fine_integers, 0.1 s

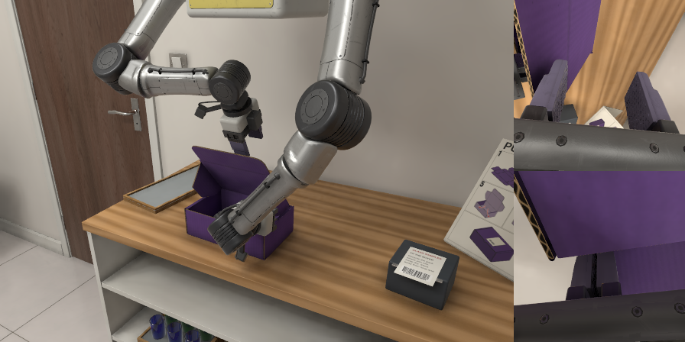R -76 -112 123, 97 20 -12, -20 98 0, 2. L -66 -34 273, 40 8 -91, 89 18 41, 60. Base. Camera -735 -672 581, 68 62 -38, 67 -74 -1
-7552,-11236,12317,-1653,16872,1507,200,-6578,-3390,27321,17948,21991,4715,6019,0,0,0

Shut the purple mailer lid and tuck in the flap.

-7541,-11250,12247,-1599,16979,1578,0,-5960,-6234,27221,17918,21974,4685,6019,-6,7,0
